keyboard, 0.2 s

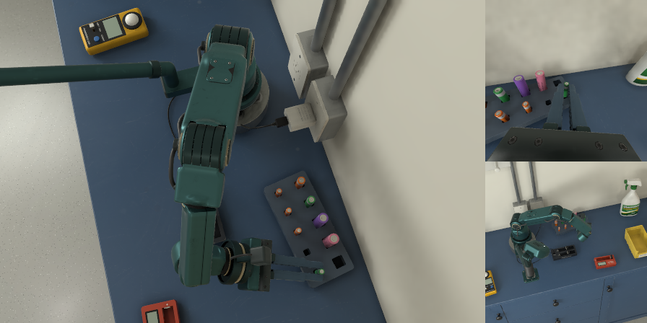R 128 793 38, 89 45 -7, -7 0 -100, 9. Camera 1701, 0 96 28, 100 0 0

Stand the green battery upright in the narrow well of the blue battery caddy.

> f3 x9
